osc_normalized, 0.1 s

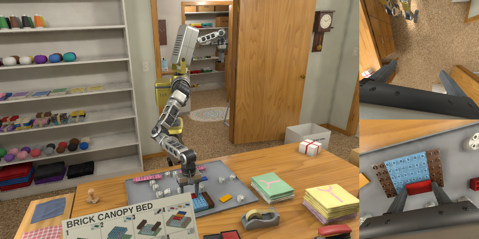R 68 -660 50, 0 0 -100, -95 -30 0, 63. L 386 337 567, 0 0 -100, 0 100 0, 110. Base. Camera 47 -1600 795, -1 94 -35, 100 -1 -4

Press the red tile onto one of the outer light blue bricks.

[0.000, 0.000, 0.000, -0.003, 0.002, 0.001, -0.32, 0.000, 0.000, 0.000, 0.000, 0.000, 0.000, -1.00, 0.000, 0.000, 0.000]
